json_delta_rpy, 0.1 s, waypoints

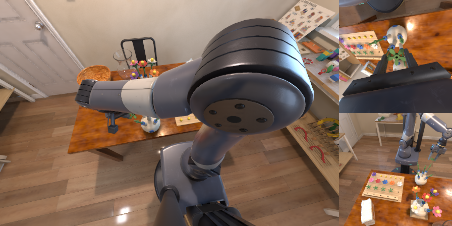R 286 275 291, 25 -22 -94, -17 95 -27, 47. Base. Head -8 60. Camera 7 146 745, 50 -7 -86, -13 -99 0

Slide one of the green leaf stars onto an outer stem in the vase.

{"arm": {"position": {"x": -19.7, "y": 21.1, "z": -6.3}, "rotation": {"roll": -0.8, "pitch": -0.8, "yaw": 0.7}, "grip": 0.35}, "base": {"forward": 0.1, "left": -0.3, "turn_left": 0.0}, "head": {"pan": -0.7, "tilt": -0.3}}
